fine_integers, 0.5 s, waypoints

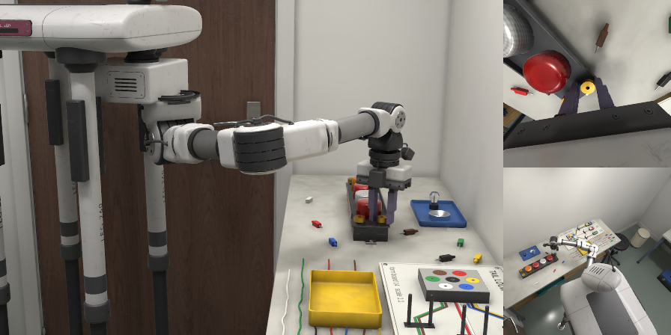R 707 85 913, -1 -1 -100, 96 -26 0, 30. Base. Camera 906 -1405 1389, -31 92 -24, 95 32 0
70706,8529,91292,24903,19033,-192,3018,0,0,0

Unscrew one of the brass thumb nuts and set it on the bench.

70840,8457,91303,31270,1447,-63,3018,-64,-21,-1
